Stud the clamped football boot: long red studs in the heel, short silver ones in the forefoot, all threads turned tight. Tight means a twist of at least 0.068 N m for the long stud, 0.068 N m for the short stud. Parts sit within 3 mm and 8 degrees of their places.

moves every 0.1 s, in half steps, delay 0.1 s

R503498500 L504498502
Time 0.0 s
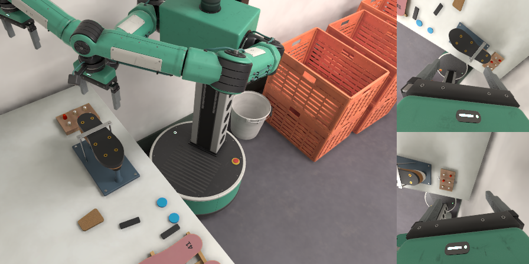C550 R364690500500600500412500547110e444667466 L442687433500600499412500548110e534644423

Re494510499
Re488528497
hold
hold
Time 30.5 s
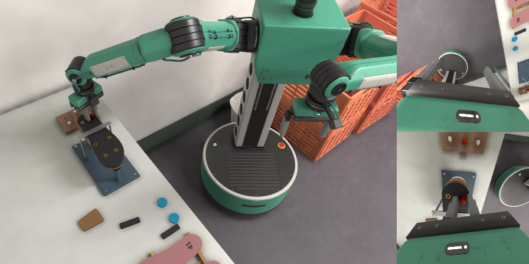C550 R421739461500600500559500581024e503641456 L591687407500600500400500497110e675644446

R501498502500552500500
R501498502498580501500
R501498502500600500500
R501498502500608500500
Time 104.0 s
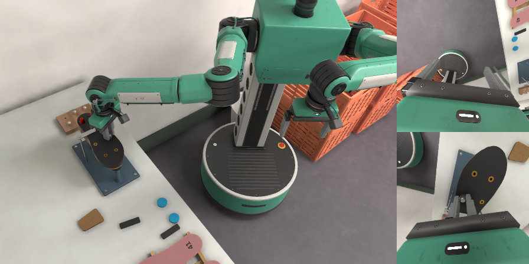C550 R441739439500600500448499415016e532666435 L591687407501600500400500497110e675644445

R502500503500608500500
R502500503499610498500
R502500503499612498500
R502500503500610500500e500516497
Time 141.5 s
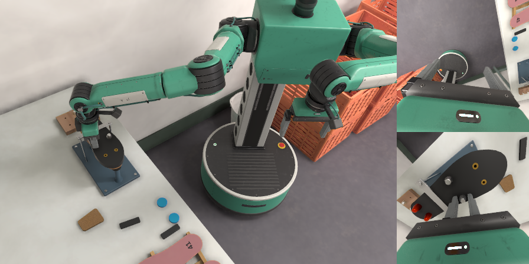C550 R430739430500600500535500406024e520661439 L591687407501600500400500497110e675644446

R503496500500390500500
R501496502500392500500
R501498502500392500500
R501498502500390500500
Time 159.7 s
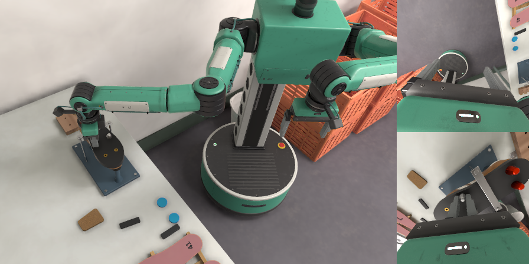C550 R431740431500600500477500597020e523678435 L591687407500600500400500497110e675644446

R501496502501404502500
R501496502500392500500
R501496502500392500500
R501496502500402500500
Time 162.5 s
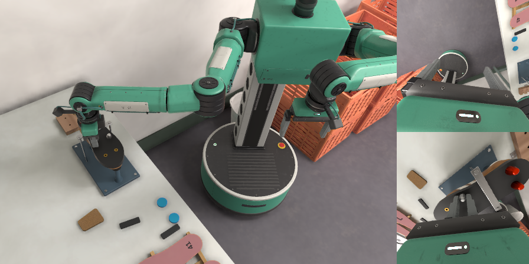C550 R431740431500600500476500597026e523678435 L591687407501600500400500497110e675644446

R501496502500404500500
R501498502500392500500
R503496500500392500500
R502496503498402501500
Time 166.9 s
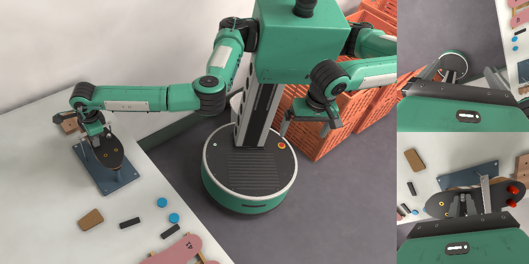C550 R431739431500600500446500584016e523677435 L591687407500600500400500497110e675644446

R501496502500500500511
R501494502
R501486502
R502476503498494501500
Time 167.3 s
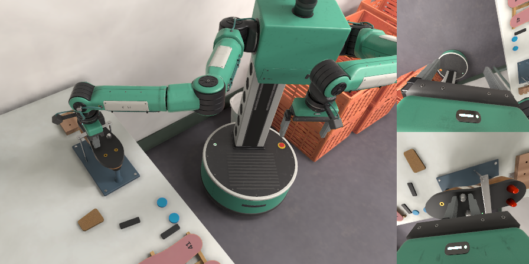C550 R430739430500600500446500584027e523677435 L591687407501600500400500497110e675644446

R502456506498472501500
R499442511500446500500e493462508
R485446532500420500500e480460513
R469460555500402500500e466464519
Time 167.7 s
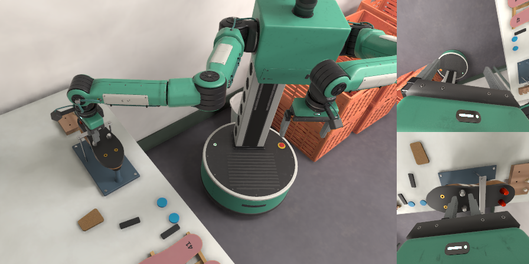C550 R430731431500600500429500571027e523671436 L591687407500600500400500497110e675644446

R459478571500396500500e456470522
R457492575500394500500e453472524
R458498576501394502500
R457498577500392503500
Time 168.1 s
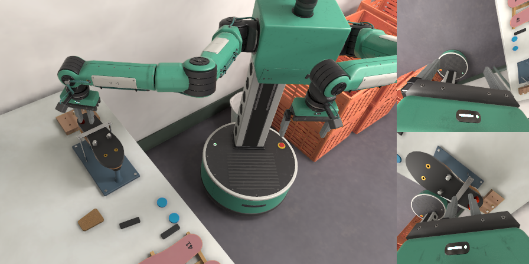C550 R422726445500600500400500502027e514663441 L591687407501600500400500497110e675644446

R458496576500392500500
R457498577500392500500
R455498576500394503500
R455500576500394503500
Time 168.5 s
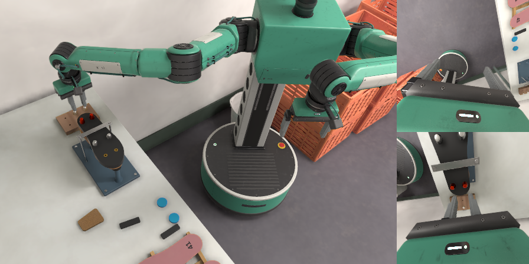C550 R412726461501600500430500428027e502657448 L591687407500600500400500497110e676644446

R458502576501392502500
R458508576500392500500
R459518571500394500500e443482557
R462532568498394501500
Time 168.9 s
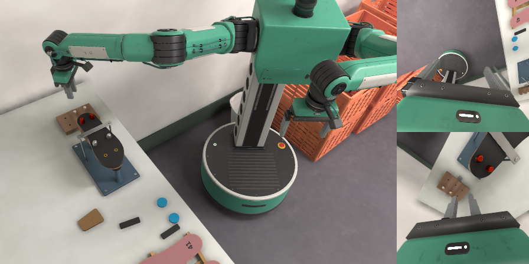C550 R401727478500600500504500400027e490652459 L591687407500600500400500497110e676644446

R466546560498394501500
R471558554500392503500
R480568539500392503500
R487576528500394500500
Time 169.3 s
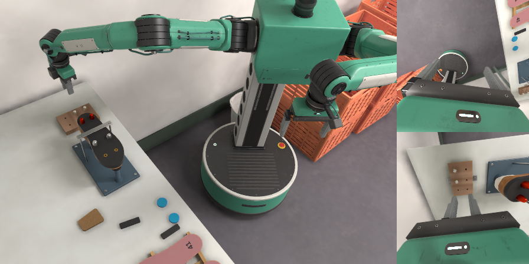C550 R393737491500600500575500434027e478650472 L591687407500600499400500497110e676644446

R492580519500394500500
R497580510498394501500
R501572504498394501500
R502562503498396501500
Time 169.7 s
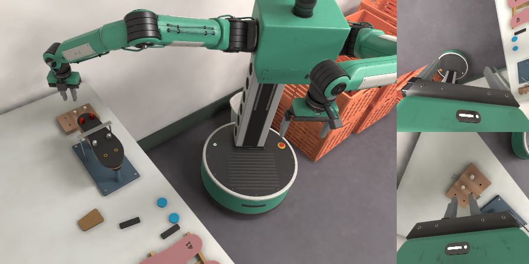C550 R390755495500600500600500509027e470654481 L591687407500600500400500497110e676644446

R503544500498416501500
R503526500500440500500
R501510502501468502500
hold
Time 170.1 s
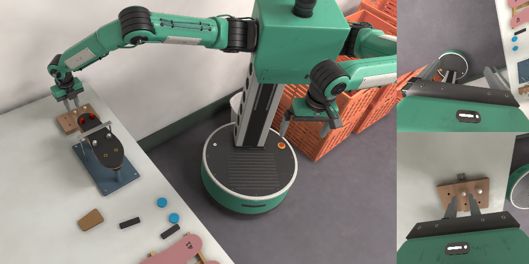C550 R390766495500600500575500567027e465656487 L591687407500600500400500497110e676644446

hold
hold
R504504505499500498500
R504512505
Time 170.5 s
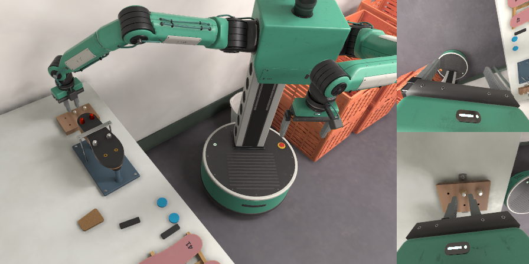C550 R390766495500600500572500570027e465656488 L591687407500600500400500497110e676644446

R502522506
R502528506
R504524505
R501516502
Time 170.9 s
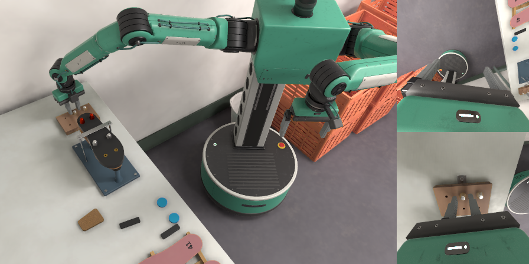C550 R391771496500600500571500570027e463659489 L591687407500600500400500497110e676644446

R501506502
hold
R502496503500500500482
hold
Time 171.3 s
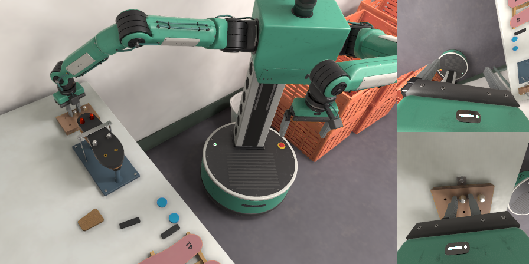C550 R390774496500600500571500570027e462660489 L591687407500600500400500497110e676644446

hold
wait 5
R503498500
hold
hold
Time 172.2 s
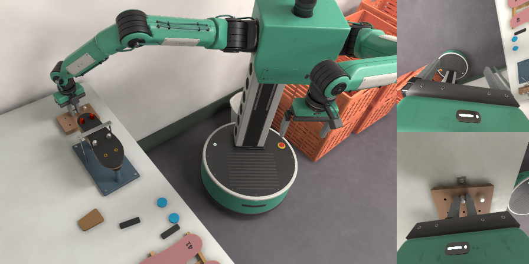C550 R391774496500600500571500570016e462660489 L591687407500600500400500497110e676644446

R501498502
hold
R501496502
R501482502
R501460502
R503432500
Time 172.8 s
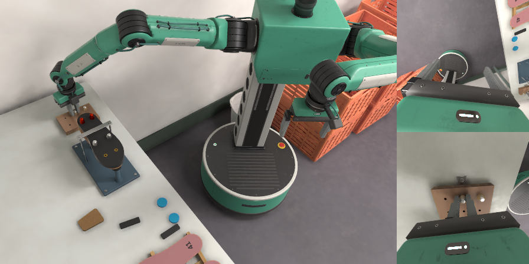C550 R390773496500600500571500570016e463660489 L591687407501600500400501497110e676644446

R504408502
R506392501500494500500
R508388494500490500500
R516390482500486500500
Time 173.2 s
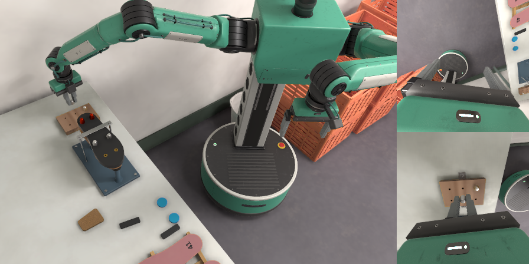C550 R391754495500600500570500571016e468649488 L591687407500600500400500497110e676644446

R529398469500482500500
R544412453500480500500
R555430437500480500500
R563452425500480500500
